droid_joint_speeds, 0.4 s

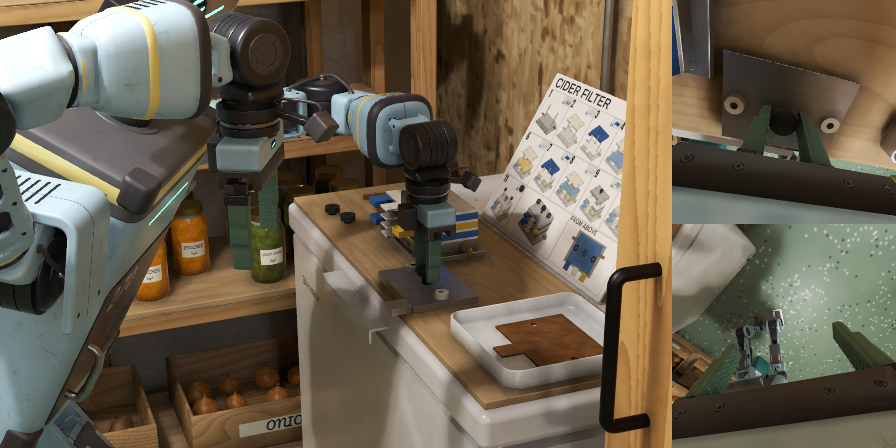R joints 19 136 42 118 -39 87 -131, 354 -247 302, 0 0 -100, 0 -100 0, 110. L joints 117 54 -87 108 89 -92 83, 492 275 47, -1 1 -100, 48 -88 -1, 31. Torso joints 377. Base. Camera 648 -1357 748, -17 92 -35, 98 17 -3

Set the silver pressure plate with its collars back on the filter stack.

[0.00, 0.00, 0.00, 0.00, 0.00, 0.00, 0.00, 0.00, 0.17, -0.02, 0.14, -0.05, 0.17, -0.23, -0.03, 1.00, 0.000, 0.000, 0.000, 0.000]
